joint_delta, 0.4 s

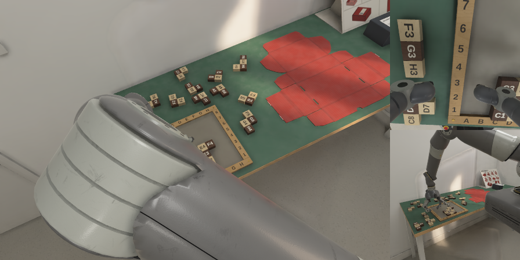R joints -50 58 -29 88 21 51 72, 584 302 56, 0 -2 -100, 21 -98 2, 48, tips 0 -37 158, 30 124 158, 0 34 160, -30 125 157. Torso joints 818. Base. Camera 199 199 775, 56 -4 -83, -25 -96 -12

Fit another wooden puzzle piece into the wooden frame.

R481574497367477558546499t500501500i500500500m500500500r500500500
